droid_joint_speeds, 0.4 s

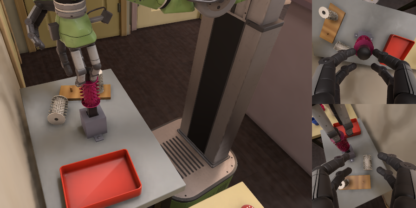R joints 3 -19 53 77 73 -110 68, 529 -70 221, 31 59 -74, 88 -47 0, 59, tips 18 -38 147, 18 37 146, -18 37 146, -18 -37 146. L joints -17 -3 64 49 124 142 55, 516 67 206, -1 0 -100, -7 100 0, 34, tips 18 25 147, 18 -25 147, -18 -24 146, -18 24 147. Torso joints 802. Base. Camera 682 576 591, -46 -58 -67, -82 56 7

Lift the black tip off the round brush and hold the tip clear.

[0.00, 0.00, 0.00, 0.00, 0.00, 0.00, 0.00, 0.54, 0.000, 0.000, 0.000, 0.000, 0.000, 0.000, 0.000, 0.000, 0.000, 0.000, 0.000, 0.000, -0.08, -0.12, 0.32, -0.32, 0.17, -0.22, -2.01, 0.73, 0.000, 0.000, 0.000, 0.000, 0.000, 0.000, 0.000, 0.000, 0.000, 0.000, 0.000, 0.000, 0.000, 0.000, 0.000, 0.000]
